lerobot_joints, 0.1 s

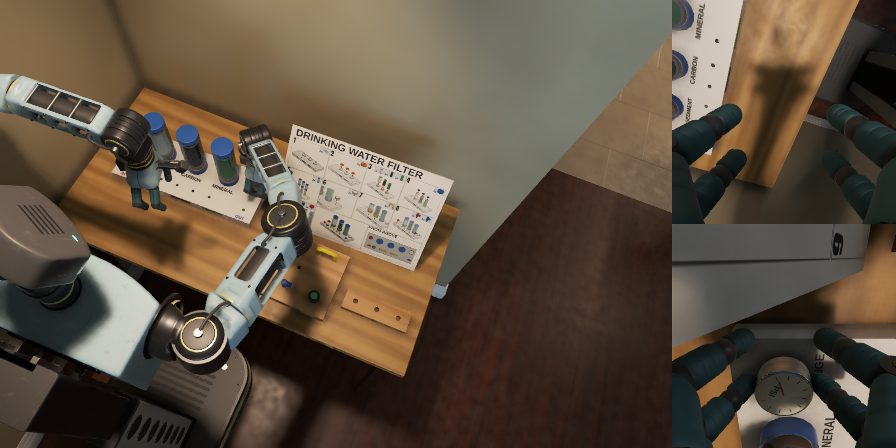R joints 86 15 -109 60 -84 70 43, 569 -100 59, 0 0 -100, -100 -3 0, 39, tips 19 -27 131, 19 28 131, -19 28 131, -19 -28 131. L joints 120 27 -95 115 -62 86 -74, 341 32 311, 0 -1 -100, -94 -33 0, 56, tips 19 36 130, 19 -36 131, -19 -36 131, -19 36 131. Torso joints 681. Base. Camera -35 -456 1322, 41 9 -91, 36 -93 8
{"right_j1.pos": 85.5, "right_j2.pos": 14.9, "right_j3.pos": -108.8, "right_j4.pos": 59.8, "right_j5.pos": -83.9, "right_j6.pos": 70.4, "right_j7.pos": 43.1, "right_grip.pos": 35, "right_thumb_x.pos": 18.6, "right_thumb_y.pos": -27.1, "right_thumb_z.pos": 131.0, "right_index_x.pos": 18.6, "right_index_y.pos": 27.6, "right_index_z.pos": 130.9, "right_middle_x.pos": -18.6, "right_middle_y.pos": 27.6, "right_middle_z.pos": 131.2, "right_ring_x.pos": -18.6, "right_ring_y.pos": -27.9, "right_ring_z.pos": 131.1, "left_j1.pos": 120.2, "left_j2.pos": 26.9, "left_j3.pos": -95.0, "left_j4.pos": 115.4, "left_j5.pos": -62.1, "left_j6.pos": 86.5, "left_j7.pos": -74.3, "left_grip.pos": 50, "left_thumb_x.pos": 19.1, "left_thumb_y.pos": 36.0, "left_thumb_z.pos": 130.4, "left_index_x.pos": 18.6, "left_index_y.pos": -35.9, "left_index_z.pos": 130.6, "left_middle_x.pos": -18.6, "left_middle_y.pos": -35.8, "left_middle_z.pos": 130.8, "left_ring_x.pos": -18.6, "left_ring_y.pos": 35.6, "left_ring_z.pos": 131.0, "t1.pos": 680.7, "forward.pos": 0.0, "left.pos": 0.0, "turn_left.pos": 0.0}

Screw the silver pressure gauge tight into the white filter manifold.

{"right_j1.pos": 85.6, "right_j2.pos": 15.0, "right_j3.pos": -109.0, "right_j4.pos": 60.1, "right_j5.pos": -83.9, "right_j6.pos": 70.4, "right_j7.pos": 47.8, "right_grip.pos": 30, "right_thumb_x.pos": 18.6, "right_thumb_y.pos": -22.5, "right_thumb_z.pos": 129.5, "right_index_x.pos": 18.6, "right_index_y.pos": 20.5, "right_index_z.pos": 128.9, "right_middle_x.pos": -18.6, "right_middle_y.pos": 19.6, "right_middle_z.pos": 129.2, "right_ring_x.pos": -18.6, "right_ring_y.pos": -20.4, "right_ring_z.pos": 129.1, "left_j1.pos": 120.2, "left_j2.pos": 26.9, "left_j3.pos": -95.0, "left_j4.pos": 115.4, "left_j5.pos": -62.1, "left_j6.pos": 86.5, "left_j7.pos": -74.3, "left_grip.pos": 50, "left_thumb_x.pos": 18.7, "left_thumb_y.pos": 36.6, "left_thumb_z.pos": 130.3, "left_index_x.pos": 18.6, "left_index_y.pos": -36.6, "left_index_z.pos": 130.6, "left_middle_x.pos": -18.6, "left_middle_y.pos": -36.0, "left_middle_z.pos": 130.8, "left_ring_x.pos": -18.6, "left_ring_y.pos": 35.5, "left_ring_z.pos": 131.0, "t1.pos": 680.7, "forward.pos": 0.0, "left.pos": 0.0, "turn_left.pos": 0.0}
